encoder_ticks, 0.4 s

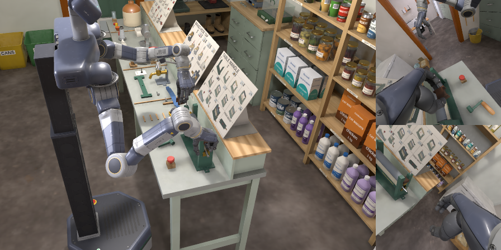R joints 82 54 -46 97 66 -95 -22, 430 -442 323, 0 0 -100, 97 26 0, 40, tips 15 20 124, 23 74 125, 6 75 125, -10 40 66, -21 39 59. L joints 19 66 -62 83 86 -83 -27, 452 -32 305, -14 -1 -99, -8 100 0, 24, tips 15 -27 124, 24 -66 125, 6 -66 125, -10 -43 56, -22 -42 51. Torso joints 696. Base. Camera 45 -1409 1243, 25 75 -61, 96 -29 2
2978,2665,1523,3157,2804,963,1795,40,15,20,124,23,74,125,6,75,125,-10,40,66,-21,39,59,2264,2801,1340,2997,3024,1102,1744,24,15,-27,124,24,-66,125,6,-66,125,-10,-43,56,-22,-42,51,696,0,0,2048

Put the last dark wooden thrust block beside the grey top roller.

2978,2667,1524,3157,2805,962,1796,40,15,20,124,23,75,125,6,75,125,-10,40,66,-22,39,59,2262,2835,1375,2807,3075,1049,1538,9,16,-41,120,23,-58,123,6,-59,122,-10,-42,56,-22,-42,51,695,0,0,2048
